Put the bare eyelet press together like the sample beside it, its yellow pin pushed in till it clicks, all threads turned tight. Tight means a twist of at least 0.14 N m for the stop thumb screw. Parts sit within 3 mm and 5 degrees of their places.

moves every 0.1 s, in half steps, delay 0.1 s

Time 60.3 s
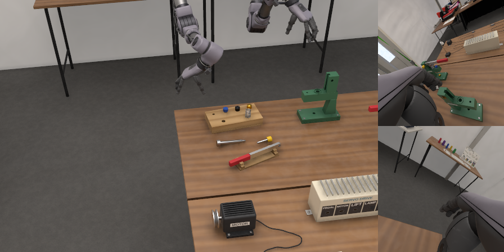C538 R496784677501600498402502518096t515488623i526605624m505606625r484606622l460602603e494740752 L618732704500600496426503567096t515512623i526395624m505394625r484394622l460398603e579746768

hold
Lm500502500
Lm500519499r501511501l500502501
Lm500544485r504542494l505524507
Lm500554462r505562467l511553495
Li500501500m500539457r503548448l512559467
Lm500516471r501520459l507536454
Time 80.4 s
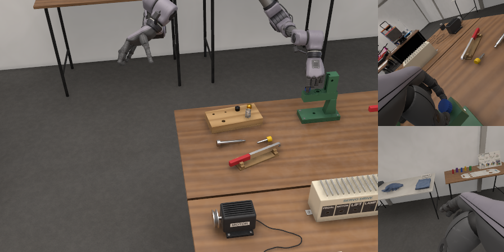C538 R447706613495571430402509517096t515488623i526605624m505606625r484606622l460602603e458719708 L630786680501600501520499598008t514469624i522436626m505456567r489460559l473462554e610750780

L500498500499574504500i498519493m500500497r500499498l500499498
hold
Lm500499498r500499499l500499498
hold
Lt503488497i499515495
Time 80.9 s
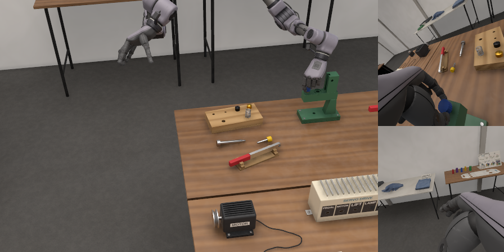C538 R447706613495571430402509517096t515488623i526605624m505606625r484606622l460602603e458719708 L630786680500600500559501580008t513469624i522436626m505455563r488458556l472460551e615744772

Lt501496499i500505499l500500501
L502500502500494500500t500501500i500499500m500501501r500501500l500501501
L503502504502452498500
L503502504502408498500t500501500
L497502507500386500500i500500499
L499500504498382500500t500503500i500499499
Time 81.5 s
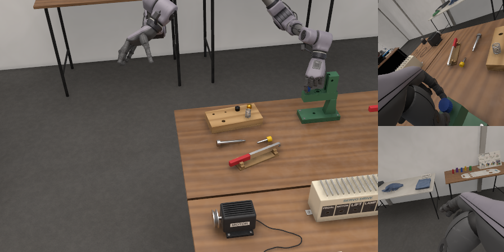C538 R447706613495571430402509517096t515488623i526605624m505606625r484606622l460602603e458719708 L631786680501600501530499596011t513470624i522433626m505456564r488459556l473461552e614747778

L498500502498380500500t501506500i501496499m500500503r500500503l500500502
L498500502500380498500t501506501i500496500m500500506r500501505l500501505
L496498501500378498500m500500506r500500507
L494498501500378498500t501498500i500501500m500500507r500501507l500501505
L494500501502378498500t501494500i499505500m500500505
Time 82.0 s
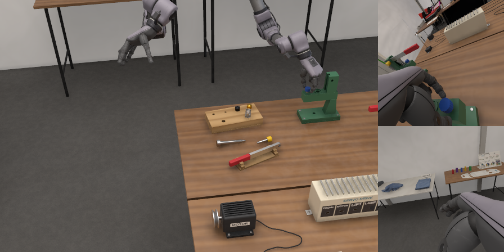C538 R447706614495571430402509517096t515488623i526605624m505606625r484606622l460602603e458719708 L630786681499600500430499571019t514477624i523428625m505456569r489460561l473462556e592759775

L494500499502386498500t501494500i499508500
L495498497502428498500t500495500i499510500l500500501
L498498498502480498500t500496500i499505500
L502502502502542500500t501497499i500503499
L502502502502590500500t501489497i499509497m500500498r500499498l500500498
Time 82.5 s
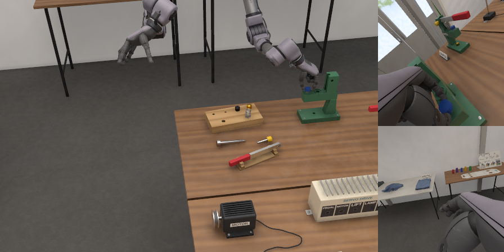C538 R447706613495571430402509517096t515488623i526605624m505606625r484606622l460602603e458719708 L629786681500600499400500505010t514472625i522436626m505456574r489460566l473463559e579757759

L504502501502616500500t502483494i499516493m500500497r500500497
L504500499500620500500t501482494i498517493m500500497r500500497l500500497
L502500500500620502500t502482494i499518493m500500497r500500497
L502500498500622502500m500500497r500500497l500500498
L502498498500620502500t503483495m500500497r500500497l500500498
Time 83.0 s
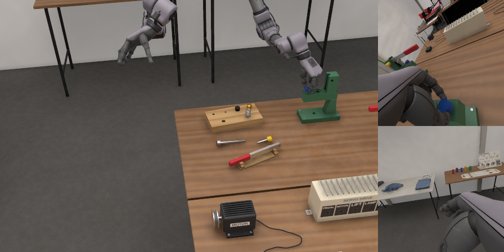C538 R447706613495571430402509517096t515488623i526605624m505606625r484606622l460602603e458719708 L630786681500600501447499585008t514469624i522436625m505456570r489460562l473463556e596758778

L502498498498622502500m500500497r500499497l500500498
L502500498498620502500
L500498498498614502500t503487497i499514496m500500498l500500499
L500498500498574502500t501496499i500505499m500500501r500501500
L500498500498522502500t500500499i500499500r500501501l500500501
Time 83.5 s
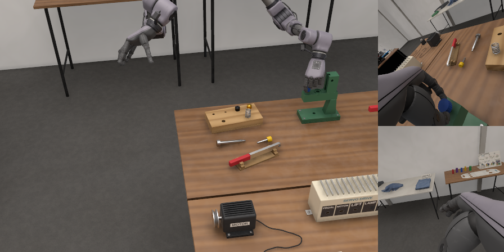C538 R447706613495571430402509517096t515488623i526605624m505606625r484606622l460602603e458719708 L630786680501600500549499587008t514469624i522436625m505456566r488459558l473463554e615745774

L501500504500458500500t500500499
L501502504502408500500t500501500r500500501
L499502504500386500500i500500499
L499500504498380500500t500503500i500499499
L498498502498380500500t500506500i500496500m500500502r500500502l500500501
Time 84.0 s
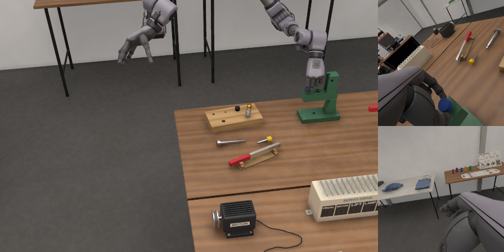C538 R447706614495571430402509517096t515488623i526605624m505606625r484606622l460602603e458719708 L630786680500600501508499600011t514471624i522433625m505456568r489460559l473463555e611750781

L498500502500380498500t501506500i501495500m500500504r500500504l500500503
L496500501500378498500t501505501i500497501m500500505r500500505l500500503
L494500501502380498500t501499501i500501501m500500505r500500505l500500503
L496500501502382498500t500494500i499505500m500500503r500500503l500500502
L494498499502388498500t500494500i499509500
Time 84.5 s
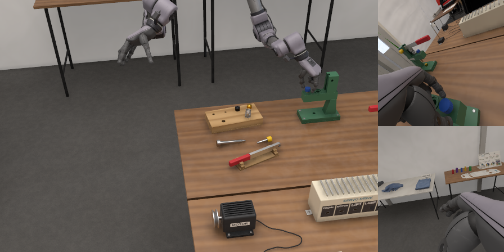C538 R447706614495571430402509517096t515488623i526605624m505606625r484606622l460602603e458719708 L630786681499600499415500553020t515477624i523428626m505457573r489460565l473463558e587760771

L496498499502426498500t500495500i499506500
L498498498502480500500t500496500i499505500
L502502502502542500500t501500499i500503499
L502502502502592500500t501493498i499509497m500500499r500500499l500500499
L502502502502614500500t501486496i499515495m500500497r500500497l500500498
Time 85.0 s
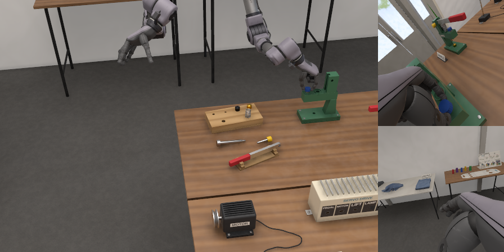C538 R447706613495571430402509517096t515488623i526605624m505606625r484606622l460602603e458719708 L630786681500600499401500516011t515472625i522435626m505456574r489460566l473463559e580758761

L502500498500620500500t501482494i498519493l500500497
L502500498500622502500t501483495m500500497r500500497
L500500498500624502500t503484495m500500497r500500497l500500498
L500500498500620502500i498519493m500500497r500500497l500500498
L498500498498622502500m500500497r500500497l500500498
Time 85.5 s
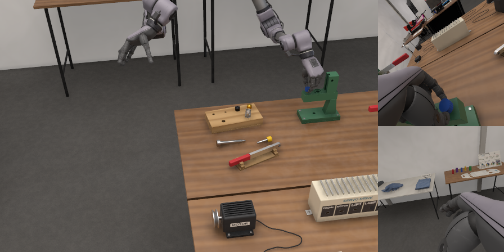C538 R447706613495571430402509517096t515488623i526605624m505606625r484606622l460602603e458719708 L630786681501600501466499594007t513469624i522436626m505456570r489460562l473463556e602756780

L498500498500622502500m500500497r500499497l500499498
L498500500500614502500t503488497i499515495r500500498
L498500500499574504500t501496499i500505499m500500501r500500501l500500501
L498500502499524504500t500501500i500499500m500500502
L499500506502458502500r500500502
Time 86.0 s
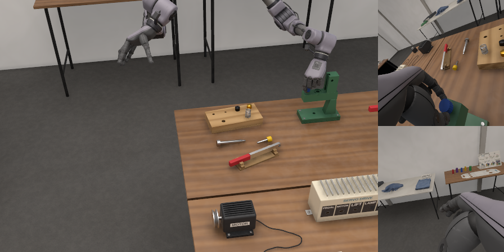C538 R447706613495571430402509517096t515488623i526605624m505606625r484606622l460602603e458719708 L630786679501600500558500582008t513469624i522436626m505456567r489460559l473462554e615744772

L499502506502408500500t500501500
L499502506500384500500i500500499
L499500504498380498500t500503500i500499500
L498498502498380498500t501506500i501496499m500500502r500500502l500500501
L498500502500378498500t501506501i500496500m500500504r500500503l500500503
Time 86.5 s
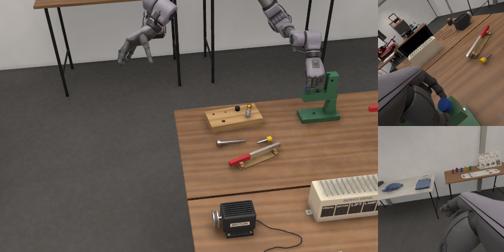C538 R447706614495571430402509517096t515488623i526605624m505606625r484606622l460602603e458719708 L630786681500600501487499599012t513471624i522432626m505456568r489460561l473462555e607753782

L496500501500378498500t501505501i500498500m500500504r500500504l500500503
L496498499500378498500t501498500i500501500m500500504r500500504l500500503
L496498499502382498500t501494500i499506500l500500502
L496498499502388498500i499508500
L496498499502426498500t500496500i499507500
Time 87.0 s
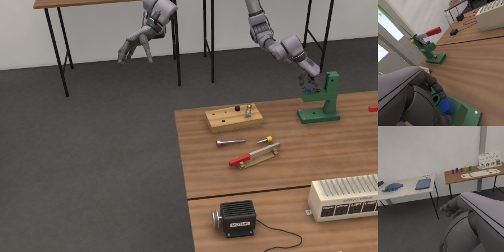C538 R447706614495571430402509517096t515488623i526605624m505606625r484606622l460602603e458719708 L630787681499600499406499535015t515474624i522431626m505457574r489460566l473462559e583759766

L496498499502478498500t500501500i499505500
L500502502502542500500t501497499i500504499
L502502502502592500500t501489497i499511496m500500497r500500497l500500498
L504500501500614500500t502483495i499517493
L502500498500620500500t501483495i498518493m500500497r500500497l500500497
